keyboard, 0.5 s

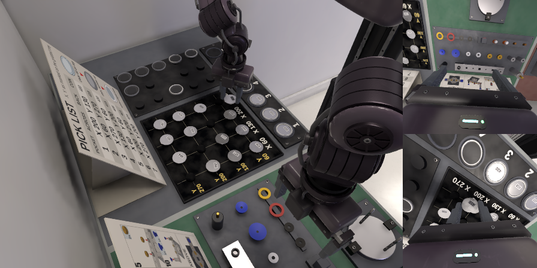R 76 682 681, 0 100 0, 91 0 -41, 38. L 161 506 210, 0 100 0, 47 0 -88, 110. Base. Camera 742, -2 79 62, 100 2 0

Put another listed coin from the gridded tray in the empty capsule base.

R> d47 f7 w80 q6 x6
